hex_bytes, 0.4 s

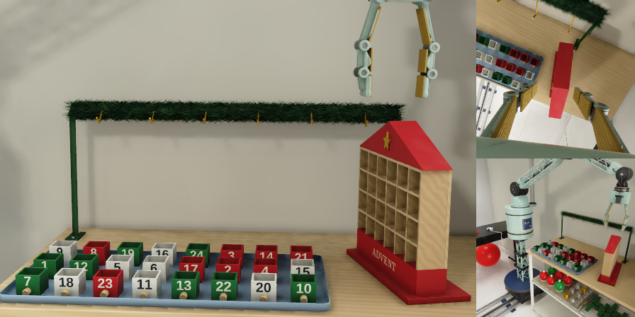R 298 74 1418, -2 100 0, 98 2 19, 100. Base. Camera 448, 0 15 99, 100 -1 0

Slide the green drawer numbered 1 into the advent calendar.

7BA8A188E7FC8038186DE800800800
